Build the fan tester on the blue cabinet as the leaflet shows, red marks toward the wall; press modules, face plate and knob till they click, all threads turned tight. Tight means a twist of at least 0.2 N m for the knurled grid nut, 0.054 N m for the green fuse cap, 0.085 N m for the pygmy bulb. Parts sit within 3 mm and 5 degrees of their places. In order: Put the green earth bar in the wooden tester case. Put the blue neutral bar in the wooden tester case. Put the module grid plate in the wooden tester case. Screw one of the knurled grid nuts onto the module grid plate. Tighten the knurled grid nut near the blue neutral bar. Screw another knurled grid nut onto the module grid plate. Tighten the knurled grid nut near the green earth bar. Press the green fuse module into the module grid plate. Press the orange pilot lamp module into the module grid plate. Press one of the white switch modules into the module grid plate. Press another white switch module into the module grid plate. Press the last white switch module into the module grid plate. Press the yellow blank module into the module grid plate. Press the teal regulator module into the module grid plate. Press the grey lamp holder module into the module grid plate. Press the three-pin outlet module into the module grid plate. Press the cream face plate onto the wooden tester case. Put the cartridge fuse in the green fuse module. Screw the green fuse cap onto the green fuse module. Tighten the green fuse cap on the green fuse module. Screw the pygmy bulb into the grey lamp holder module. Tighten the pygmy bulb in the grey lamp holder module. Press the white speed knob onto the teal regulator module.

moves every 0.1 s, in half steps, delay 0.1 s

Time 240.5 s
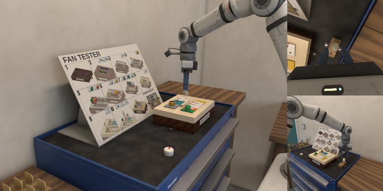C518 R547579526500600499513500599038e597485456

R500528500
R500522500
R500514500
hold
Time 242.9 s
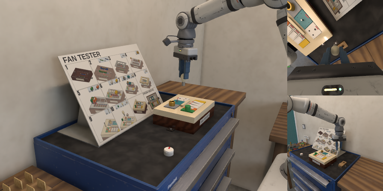C518 R541562510501600500442501581025e600478441

R474498425500404500500
R474500425500404500500
R473502427497404500500
R473500427497404500500
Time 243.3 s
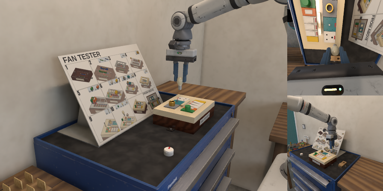C518 R535562494501600501403501525025e602476434

R474498425500404500500
R474498425500404500500
R475500431499410502500
R478502442497422500500
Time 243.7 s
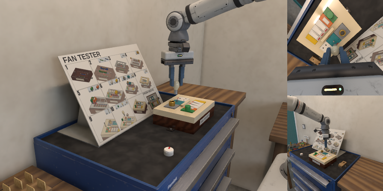C518 R529561479501600501410501457025e603475428

R484500460500446500500
R491498477500470500500
hold
hold
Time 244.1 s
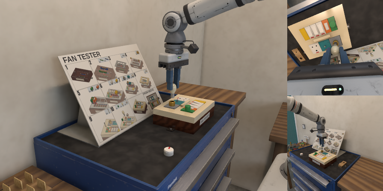C518 R527561471501600501430501429025e603474426

R500500500500500500500
hold
R500502500
R502512501497500500500
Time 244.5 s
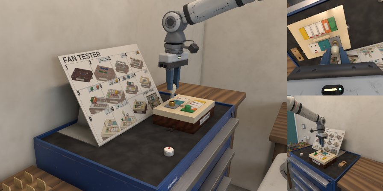C518 R526561471501600500430501429025e603474426

R502522501
R500524500499500502500
R500518500
R500516500
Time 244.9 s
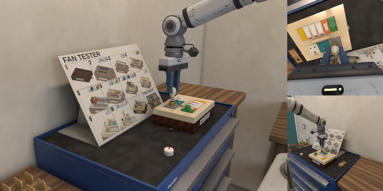C518 R527566471501600499430500429025e602475427

R500514500
R500510500
hold
hold
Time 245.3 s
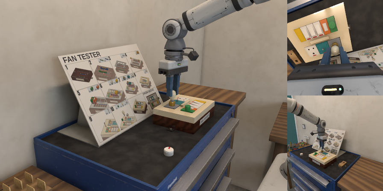C518 R527568471500600499430500429025e601475427

R500504500500526500500
R500504500500554500500
R500504500500582500500
R500504500500602500500
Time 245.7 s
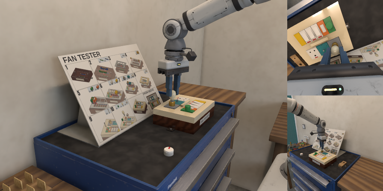C518 R526568471500600499414499448025e601475427

R500504500500612500500
R500504500500614500500
R500504500500616500500
R500504500500616500500
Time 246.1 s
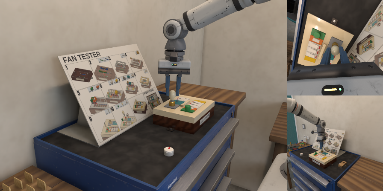C518 R526568471499600500403499525025e602475427

R500504500500614500500
R500504500500614500500
R500504500500616500500
R500504500500616500500
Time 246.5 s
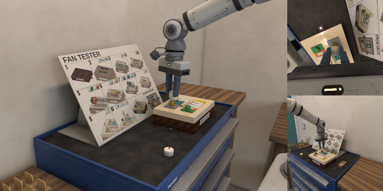C518 R526568471500600501452499588025e602475427

R500504500500614500500
R500504500500614500500
R500502500500616500500
R500502500500616500500
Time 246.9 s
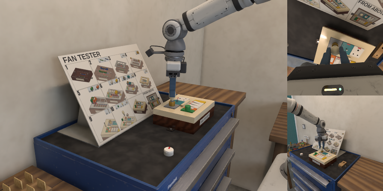C518 R526568471501600501542498591025e601475427

R500502500500616500500
R500502500500614500500
R500502500500614500500
R501502498500616500500
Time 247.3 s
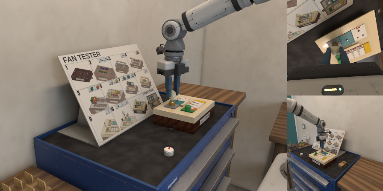C518 R526568471501600501591498541025e601475427

R501502498500616500500
R501502498500614500500
R501502498500614500500
R500502500500616500500
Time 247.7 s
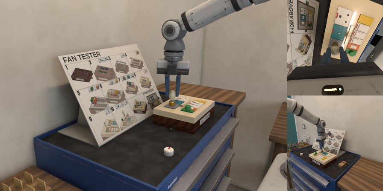C518 R526568471502600500592499461025e601475427

R500502500500616500500
R501502498500614500500
R501502498500614500500
R500502500500610500500
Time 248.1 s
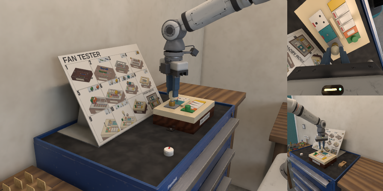C518 R527568471501600499523499403025e601475428

R500502500500594500500
R500502500500570500500
R500502500500540500500
hold
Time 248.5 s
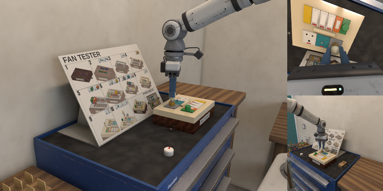C518 R527568471501600499473499404025e601475428

hold
hold
R500502500501474498510
R500500500503444500509
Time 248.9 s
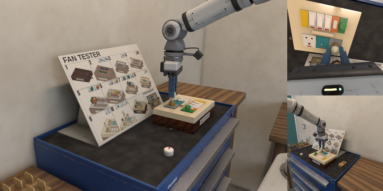C518 R527568471501600499471499404025e601475428

R500500500502414501500
R500500500502394501500
R500500500500386500500
R500500500500384500500
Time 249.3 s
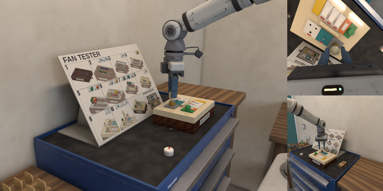C518 R527568471500600500535500406034e601475427

R500500500500384500500
R500498500500384500500
R500498500500384500500
R500500500500384500500
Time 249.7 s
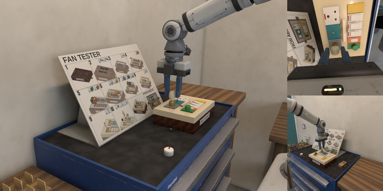C518 R526568471500600500593500463034e601475427

R500500500500384500500
R500500500500384500500
R500500500500384500500
R500500500500384500500
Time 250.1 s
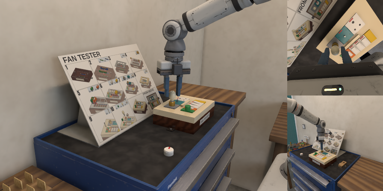C518 R526568471500600500589500545034e601475427

R500500500500384500500
R500500500500384500500
R500500500500384500500
R500500500500384500500
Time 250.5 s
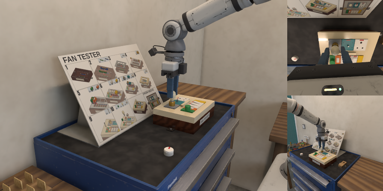C518 R526568471500600500526500597034e601475427

R500500500500384500500
R500498500500384500500
R500498500502384501500
R501500498502384501500
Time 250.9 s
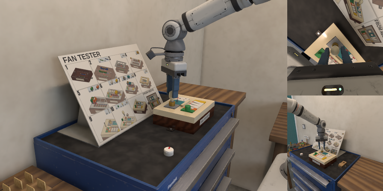C518 R526568471501600499446501584034e601475427

R501500498500386500500
R500500500500386500500
R500500500500384500500
R500500500500386500500
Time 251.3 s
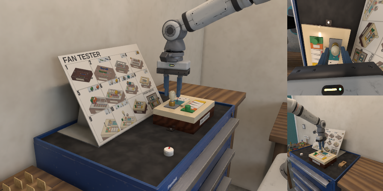C518 R526568471501600500401501516034e601475427

R500500500500404500500
R500500500500434500487
R500500500500486500500
R500498500500538500500
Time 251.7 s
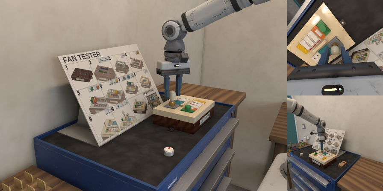C518 R526568471501600500409501458030e601475427

R500500500500580500500
R500500500502604501500
R500500500502614501500
R500500500500616500495
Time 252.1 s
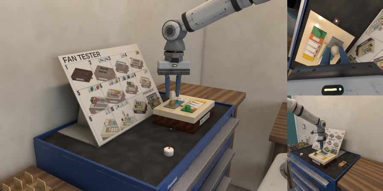C518 R526568471500600500401500517025e601475427

R500500500500616500500
R500500500500616500500
R500500500500616500500
R500500500500616500500
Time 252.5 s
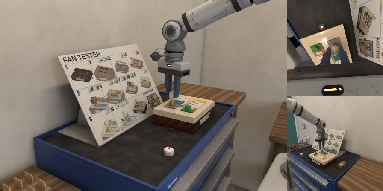C518 R526569471500600500447500585025e601475427

R500500500500616500500
R500500500500616500500
R500500500500616500500
R502500501500616500500
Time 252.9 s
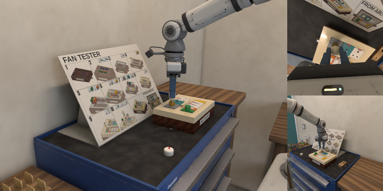C518 R526569471500600500527500596025e601475427

R502500501500616500500
R501500498500616500500
R501500498500616500500
R501500498500616500500
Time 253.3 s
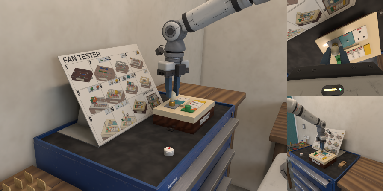C518 R526569471500600500590500544025e601475427

R501500498500616500500
R501500498500616500500
R501500498500616500500
R501500498500616500500
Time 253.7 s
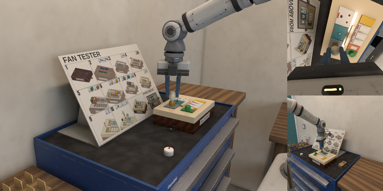C518 R526569471500600500593500462025e601475427

R501500498500616500500
R501500498500616500500
R501500498500616500500
R500500500500612500500
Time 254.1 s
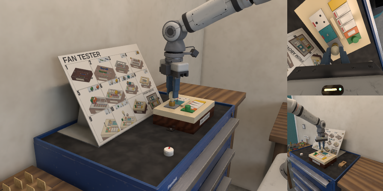C518 R527569471501600500534500406025e601475427

R500500500500596500500
R500500500500572500500
R500500500500540500500
hold
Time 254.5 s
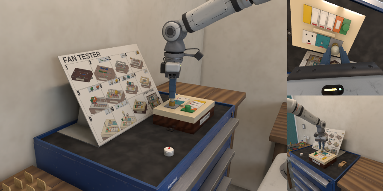C518 R527569471501600500473500404025e601475427

R500500500500502500500
hold
R500500500500496500510
R500500500500474500508
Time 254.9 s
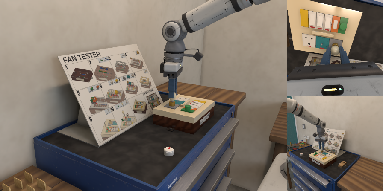C518 R527569471501600500471500404025e601475427

R500498500500446500500
R500498500500416500500
R500498500500394500500
R500500500500382500500
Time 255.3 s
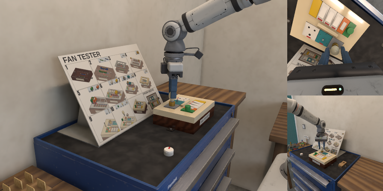C518 R526569471501600500526500403033e601475427

R500500500500380500500
R500500500500382500500
R502500501500382500500
R502500501500380500500
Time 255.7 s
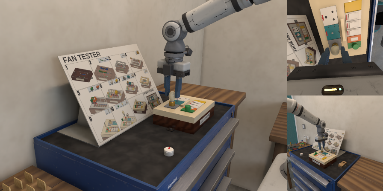C518 R527569471500600501590500457033e601475427

R500500500500380500500
R500500500500380500500
R500500500500382500500
R500500500500382500500
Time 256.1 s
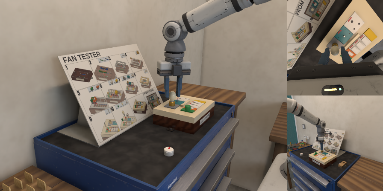C518 R527569472500600500591500541033e601475427

R500498500500380500500
R500498500500380500500
R500500500501382498500
R498500499501382498500
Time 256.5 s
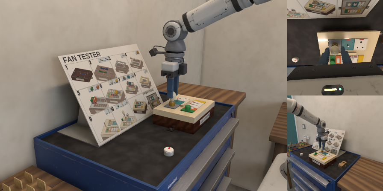C518 R527569472500600500528500596033e601475427

R498500499500384500500
R500500500500402500500
R503500500500430500488
R501500498500486500500
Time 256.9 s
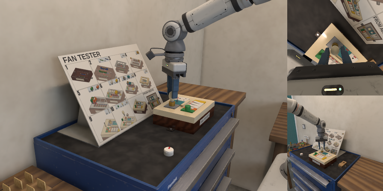C518 R526569471500600500460500592030e601475427

R500500500500540500500
R500500500500584500500
R500500500500610500500
R500500500500620500495
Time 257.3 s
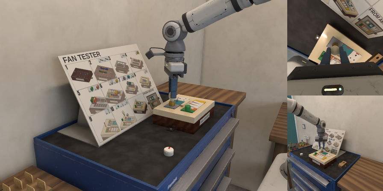C518 R526569471500600500509500600024e601475427

R500500500500622500500
R502500501500622500500
R502500501500622500500
R502500501500622500500
